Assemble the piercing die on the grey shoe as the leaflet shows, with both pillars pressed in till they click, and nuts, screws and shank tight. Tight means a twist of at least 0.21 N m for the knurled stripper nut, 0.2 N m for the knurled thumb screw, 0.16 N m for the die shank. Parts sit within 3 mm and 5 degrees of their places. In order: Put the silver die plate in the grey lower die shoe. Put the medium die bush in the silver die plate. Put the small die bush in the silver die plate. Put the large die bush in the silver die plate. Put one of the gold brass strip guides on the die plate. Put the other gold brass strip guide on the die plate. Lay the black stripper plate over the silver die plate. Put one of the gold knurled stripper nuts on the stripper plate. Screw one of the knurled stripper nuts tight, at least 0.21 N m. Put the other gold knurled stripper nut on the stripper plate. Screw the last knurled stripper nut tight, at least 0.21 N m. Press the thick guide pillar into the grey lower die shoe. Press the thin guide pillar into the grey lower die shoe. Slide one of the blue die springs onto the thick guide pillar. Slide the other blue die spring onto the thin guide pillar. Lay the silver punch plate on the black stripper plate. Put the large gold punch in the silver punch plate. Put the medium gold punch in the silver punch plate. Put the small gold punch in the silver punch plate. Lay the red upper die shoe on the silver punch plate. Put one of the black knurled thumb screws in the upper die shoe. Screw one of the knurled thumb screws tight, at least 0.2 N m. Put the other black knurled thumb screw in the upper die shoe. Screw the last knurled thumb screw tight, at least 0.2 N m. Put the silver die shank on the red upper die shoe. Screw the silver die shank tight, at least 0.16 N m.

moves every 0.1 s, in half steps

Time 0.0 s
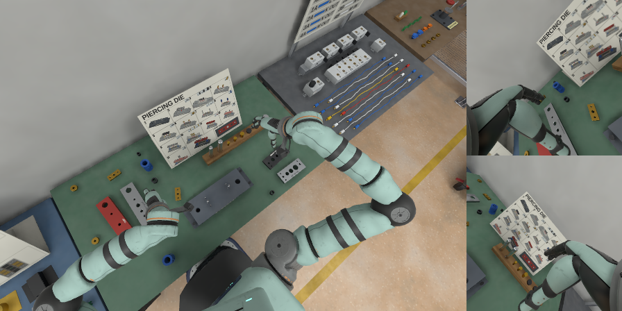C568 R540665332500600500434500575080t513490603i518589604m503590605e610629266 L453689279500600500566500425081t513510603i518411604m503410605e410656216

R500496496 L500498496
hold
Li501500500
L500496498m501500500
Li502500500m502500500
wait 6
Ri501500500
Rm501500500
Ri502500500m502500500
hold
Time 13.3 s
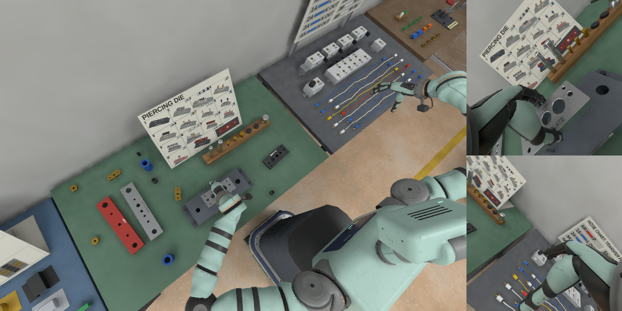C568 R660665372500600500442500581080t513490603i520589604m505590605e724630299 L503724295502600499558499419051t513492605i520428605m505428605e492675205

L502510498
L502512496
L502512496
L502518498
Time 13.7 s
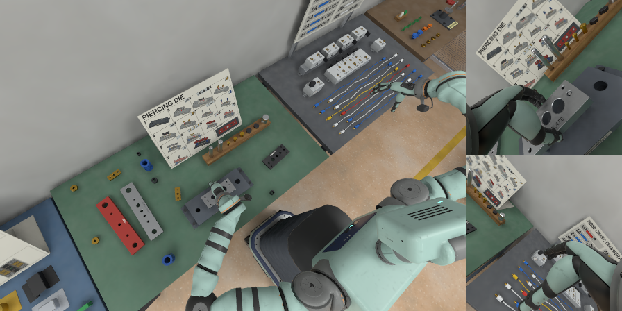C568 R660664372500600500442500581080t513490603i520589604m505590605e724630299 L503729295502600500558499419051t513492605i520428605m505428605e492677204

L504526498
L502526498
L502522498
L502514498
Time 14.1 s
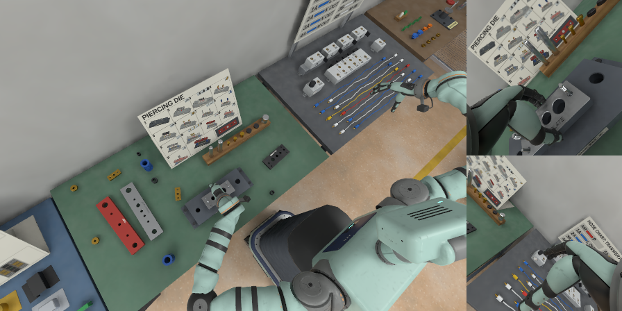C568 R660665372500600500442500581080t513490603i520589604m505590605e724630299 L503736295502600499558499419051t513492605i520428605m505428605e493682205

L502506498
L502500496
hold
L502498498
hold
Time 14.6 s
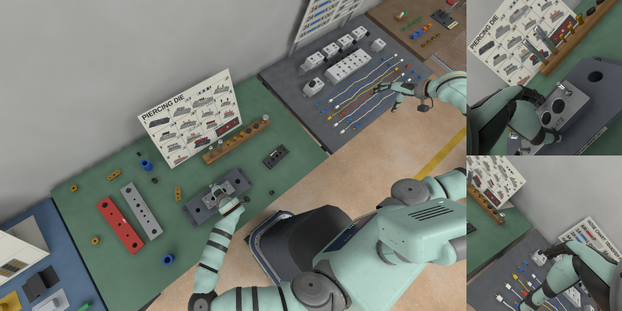C568 R660665372500600500442500581080t513490603i520589604m505590605e724630300 L503737295501600500558499419051t513492605i520428605m505428605e493683205

L502502498t502465491i499520497m500517496
Lt500488499i500507500m500506499
L502500498t500501500i500499500m500499500
Lt500501500i500499500m500499500
Lt500501500i500498500m500498500
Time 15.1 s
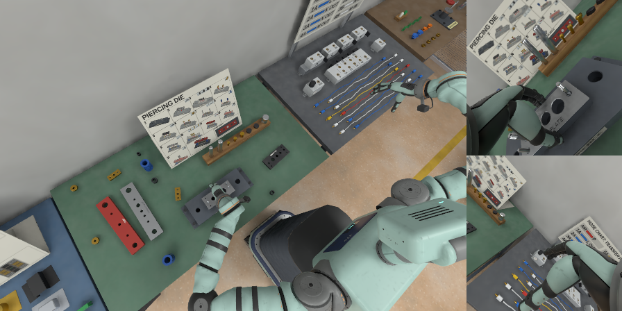C568 R660665372500600500442500581080t513490603i520589604m505590605e724630300 L503737295501600500558499419056t512495605i520426605m505426605e493683205

Lt501501500i500498500m500498500
Lt501505499i500495500m500495500
Lt501510499i500490500m500490500
Lt500506500i500493500m500493500
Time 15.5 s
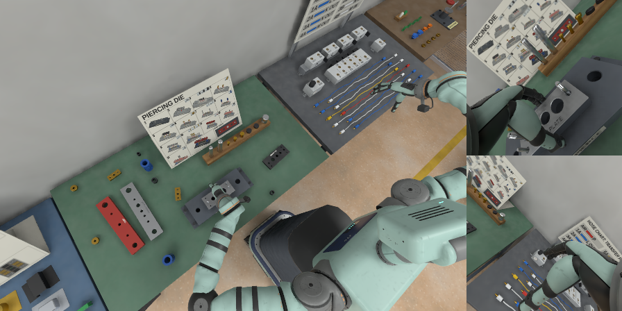C568 R660665372500600500442500581080t513490603i520589604m505590605e724630300 L503737295502600500558499419070t513501604i520418605m505419605e493683205

Lt500502500i500498500m500497500
L498498498i500503500m501502500
Lt500498500i500504500m501504500
hold
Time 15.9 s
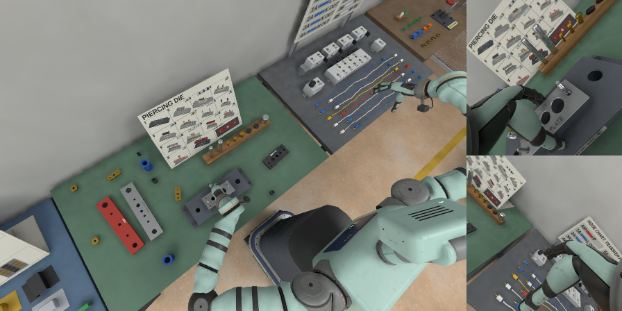C568 R660665372500600500442500581080t513490603i520589604m505590605e724630300 L503737295502600499558499419068t513501604i520421605m506420605e493683205

L500496498m500502500
hold
L500486498
L500468498
L512446498t500493500i500506500m500506500
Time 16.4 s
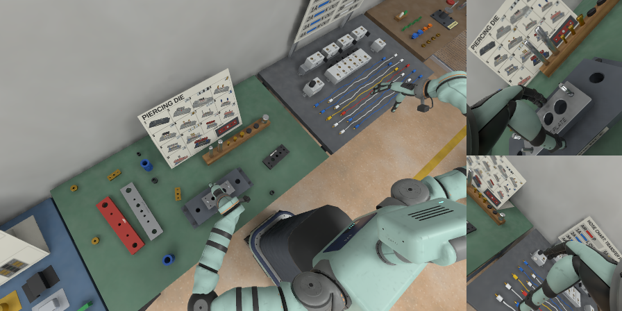C568 R660665372500600500442500581080t513490603i520589604m505590605e724630300 L502734295501600500558499419067t513501604i520421605m506421605e492681205

L530426500t500487500i500512500m500511500
L554426500t500486500i500512500m500512500
L582444503500498502500t500493500
L600468505t500489499i500505500m500505499
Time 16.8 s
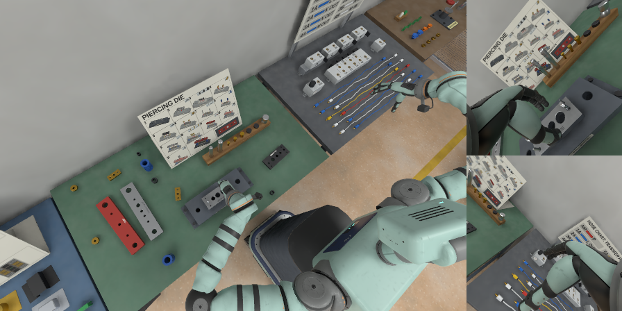C568 R660664372500600500442500581080t513490603i520589604m505590605e724630300 L514720295501600500559500419042t513488604i520433605m506433605e492675210

L608486507t499500500i500502500m500502500
L608500505t500499500
L608510505t501486498i499509499m500509499
L608518503500500500500t500499500i500502500m500502500
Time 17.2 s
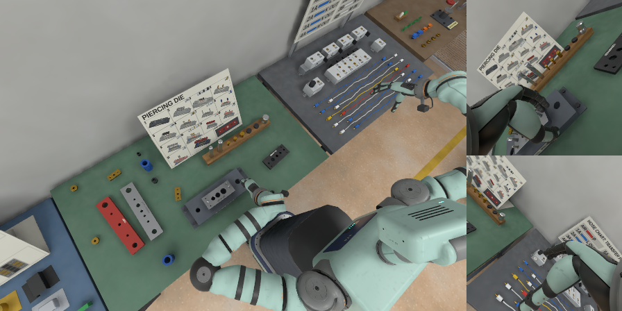C568 R660665372500600500442500581080t513490603i520589604m505590605e723630300 L537720297500600500559500419034t513483604i520437605m506436605e494677229

L606526503t500492499i500505499m500504499
L598534505500500500500t499506501i501497501m500498501
L590542503500500500500
L570544501t500505501
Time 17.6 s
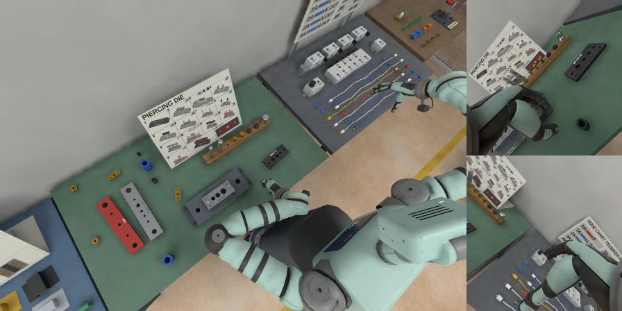C568 R660665372500600500442500581080t513490603i520589604m505590605e724630300 L559728298499600500559500419031t512481604i520438606m506438605e504681251

L542538498i500499500
L518524498
L506510496
L500500496
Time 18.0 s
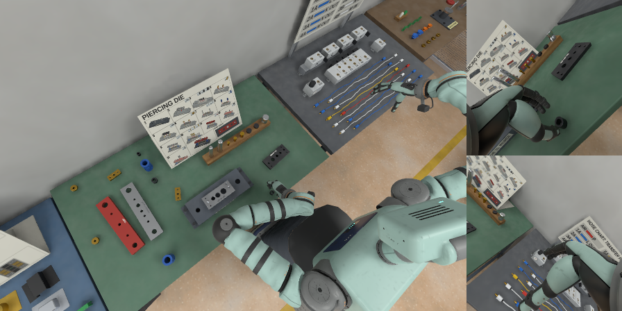C568 R660665372500600500442500581080t513490603i520589604m505590605e723629300 L565735299500600500559500419034t513484605i520437606m506438605e508686256

hold
hold
L498506498
L498516498t500496500i500504500m500503500
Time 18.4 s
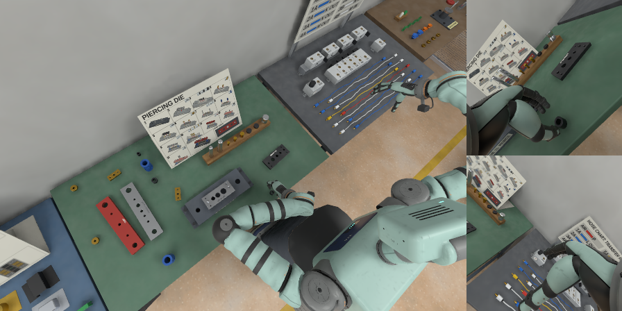C568 R660665372500600500442500581080t513490603i520589604m505590605e724630300 L565735299500600500559500419034t513484605i520437606m506438605e508686256

L498524496i500503499m500502499
L500528496t501492499i500504499m500504499
L500524498t500498500i500501500m500501500
L500516498t500496499i500503500m500502500
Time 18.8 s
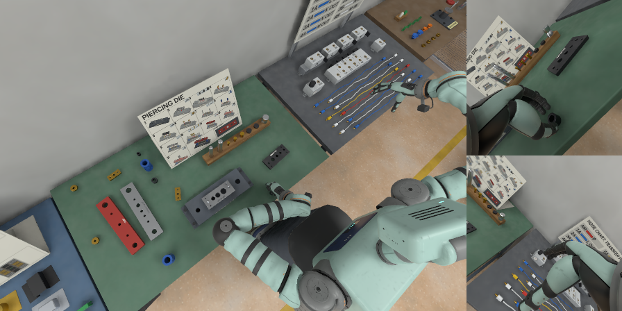C568 R660665372500600500442500581080t513490603i520589604m505590605e724630300 L565741299500600500559500419024t513478604i520441605m506441605e509691254

L500506498t499502500i500500501m500500501
hold
L500498496i500499500
Lt500498501i500504500m500503500
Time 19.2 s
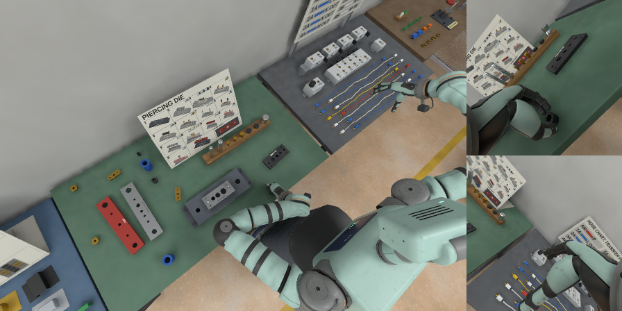C568 R660665372500600500442500581080t513490603i520589604m505590605e724630300 L565743299500600500559500419026t513479604i520441606m506441606e509692254

Lt500496501i500506500m500506500
Lt500495500
Lt500494500i500506500m500506500
Lt500494500i500507500m500506500
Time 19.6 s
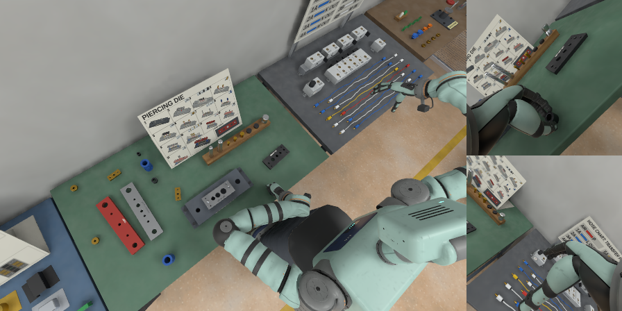C568 R660665372500600500442500581080t513490603i520589604m505590605e724630300 L565743299500600500559500419016t513476605i520447606m506447606e509692254

Lt500499499i500502499m500502499
Lt501494498i499503498m500502498
Lt501489497i499504498m500503498
Lt502487496i499505498m499505498
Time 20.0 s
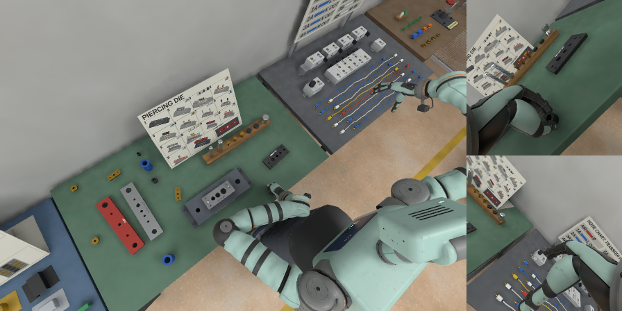C568 R660665372500600500442500581080t513490603i520589604m505590605e724630300 L565743299500600500559500419014t513475605i520448605m506448605e509692254

Li499506498
Lt501489497
Li499507498
hold
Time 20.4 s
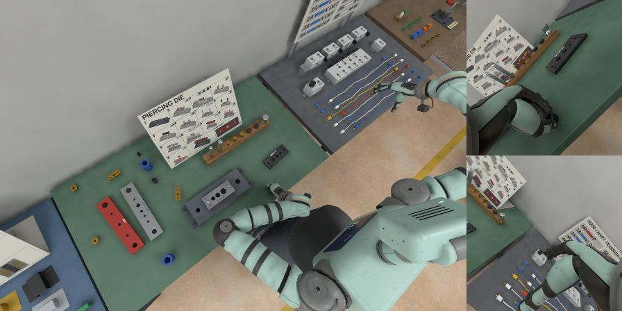C568 R660665372500600500442500581080t513490603i520589604m505590605e724630300 L565743299500600500559500419013t513474604i521448605m505449605e509692254

L500494498
L498482498
L496468498
L482452496502502500500
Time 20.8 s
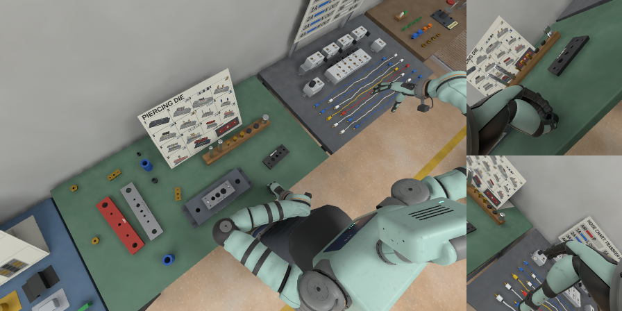C568 R660665372500600500442500581080t513490603i520589604m505590605e724630300 L564739299500600500559500419013t513474605i521449605m505449605e508690254

L464442494500506500500
L444438494500510500500e456464444
L424440493500512500500e451470418
L412446491500514502500
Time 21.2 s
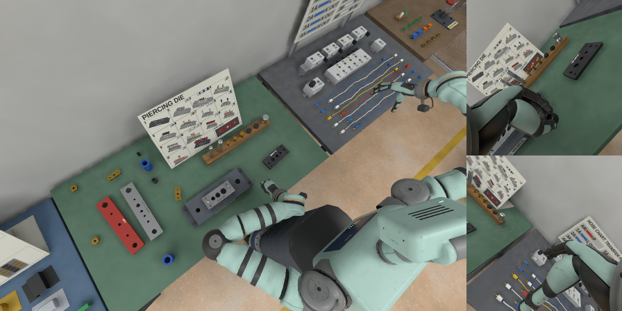C568 R660665372500600500442500581080t513490603i520589604m505590605e724630300 L553727298500600500554500416013t513474605i521449605m505449605e499681242

L408454491500514502500
L406462491500516500500
L402468491500516500500
L400478491500516500500
